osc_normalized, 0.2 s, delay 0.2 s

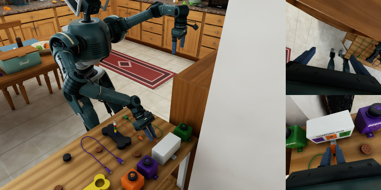R 606 -226 47, 64 -11 -76, -17 -98 0, 17. L 526 207 364, 0 0 -100, 0 -100 0, 110. Base. Camera 951 -886 820, -43 70 -56, 85 52 0

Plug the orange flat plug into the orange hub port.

[0.004, 0.002, -0.001, 0.000, 0.000, 0.000, 1.00, 0.000, 0.000, 0.000, 0.000, 0.000, 0.000, -1.00, 0.000, 0.000, 0.000]
